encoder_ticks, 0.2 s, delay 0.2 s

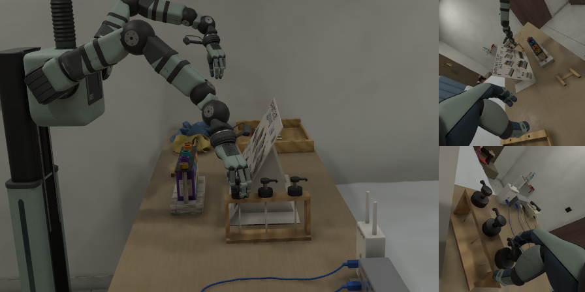R joints 119 6 -6 77 28 -15 40, 605 -396 130, 0 -1 -100, 48 -88 1, 50, tips 13 8 105, 20 70 105, 5 70 105, -8 34 55. L joints 166 46 -4 94 10 -56 -90, 468 363 310, 0 -1 -100, -50 87 -1, 41, tips 13 -12 104, 19 -66 106, 5 -66 106, -8 -34 56. Torso joints 751. Base. Camera 726 -1743 603, -12 96 -26, 99 11 -5
3400,2117,1984,2925,2370,1872,2498,50,13,8,105,20,70,105,5,70,105,-8,34,55,3939,2568,2003,3120,2162,1413,1025,41,13,-12,104,19,-66,106,5,-66,106,-8,-34,56,751,0,0,2048

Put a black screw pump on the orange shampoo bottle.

3400,2117,1984,2925,2370,1871,2497,27,13,21,105,20,58,105,5,59,105,-8,34,55,3939,2568,2003,3120,2162,1413,1025,42,13,-12,104,19,-66,106,5,-66,105,-8,-34,56,751,0,0,2048
